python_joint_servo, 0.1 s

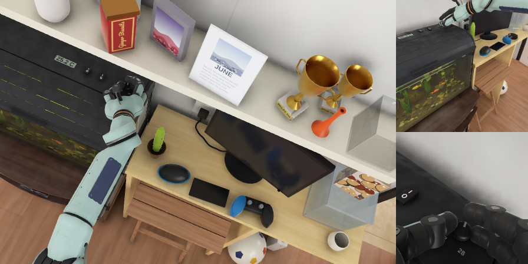R joints -39 53 -51 58 49 36 17, 918 -23 1137, 81 33 -48, 49 -83 25, 10, tips 0 -17 176, 15 11 175, -15 20 178. L joints -27 -39 -27 113 -4 67 20, 390 316 1263, 67 -63 -39, -65 -75 8, 152, tips 0 92 177, 15 -91 178, -15 -91 178. Torso joints 389. Camera 334 -268 2243, 43 -2 -90, 35 -92 19
right.servo_j([-0.688, 0.917, -0.898, 1.015, 0.864, 0.628, 0.292])
right.gripper.move(0.010)
right.move_thumb(0.000, -0.017, 0.176)
right.move_index(0.015, 0.011, 0.175)
right.move_middle(-0.015, 0.020, 0.178)
left.servo_j([-0.465, -0.683, -0.470, 1.976, -0.069, 1.166, 0.350])
left.gripper.move(0.152)
left.move_thumb(0.000, 0.092, 0.177)
left.move_index(0.015, -0.091, 0.178)
left.move_middle(-0.015, -0.091, 0.178)
torso.move(0.389)

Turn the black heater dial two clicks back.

right.servo_j([-0.556, 0.874, -0.725, 0.988, 0.912, 0.711, 0.025])
right.gripper.move(0.000)
right.move_thumb(0.000, -0.007, 0.172)
right.move_index(0.015, 0.010, 0.175)
right.move_middle(-0.015, 0.010, 0.175)
left.servo_j([-0.465, -0.683, -0.471, 1.977, -0.069, 1.165, 0.350])
torso.move(0.390)
